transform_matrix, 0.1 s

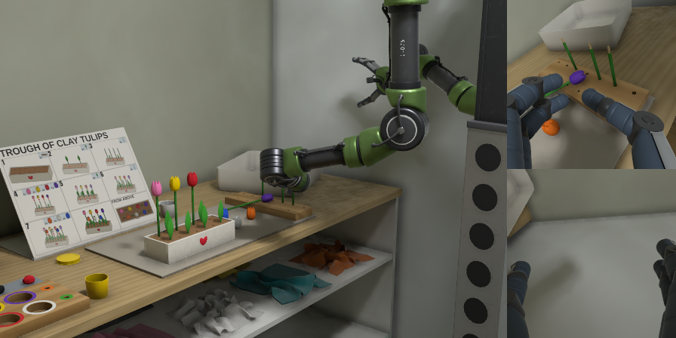R 572 -253 372, 99 -7 -12, 12 0 99, 126, tips 0 -75 146, 12 74 147, -12 74 147. L 463 184 120, 77 -53 -35, -63 -69 -34, 16, tips 0 -1 140, 12 -37 147, -12 -31 147. Base. Camera -872 1472 611, 73 -64 -23, -66 -75 0
right matrix: 0.069 0.121 0.990 0.572 0.998 -0.004 -0.069 -0.253 -0.005 0.993 -0.121 0.372; gripper: 0.126; thumb: 0.000 -0.075 0.146; index: 0.012 0.074 0.147; middle: -0.012 0.074 0.147
left matrix: 0.059 -0.635 0.770 0.463 -0.485 -0.693 -0.534 0.184 0.873 -0.342 -0.349 0.120; gripper: 0.016; thumb: 0.000 -0.001 0.140; index: 0.012 -0.037 0.147; middle: -0.012 -0.031 0.147
base: 0.000 0.000 0.000

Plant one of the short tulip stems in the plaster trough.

right matrix: 0.069 0.120 0.990 0.572 0.998 -0.005 -0.069 -0.253 -0.004 0.993 -0.120 0.372
left matrix: 0.088 -0.560 0.824 0.472 -0.321 -0.799 -0.509 0.149 0.943 -0.220 -0.250 0.115; thumb: 0.000 -0.001 0.141; index: 0.012 -0.038 0.147
